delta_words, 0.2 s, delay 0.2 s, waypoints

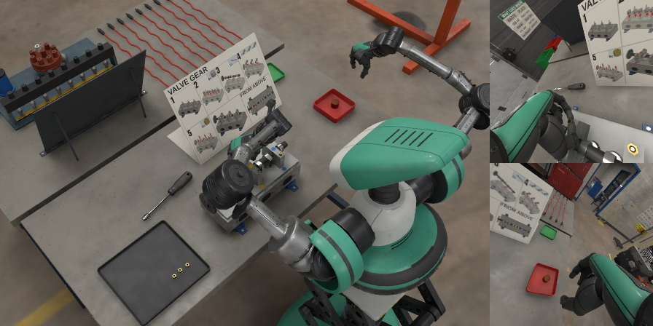R 363 1154 1270, 0 100 0, -43 0 90, 23, tips 15 21 125, 15 73 125, 6 44 74, -10 40 66, -21 39 59. L -28 1248 961, 0 100 0, 100 0 -2, 0, tips 16 -36 106, 20 -55 108, 7 -45 63, -10 -43 56, -22 -42 51. Base. Camera 1404, -1 80 61, 100 2 0

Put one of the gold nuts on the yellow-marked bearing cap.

R left 1 tipaway 0 open 1t500500500i500500500m501500499r500500500l501500500 L left 1 away 2 cw 48t501493497i501508495m500500500r500500500l501501501 B500500500
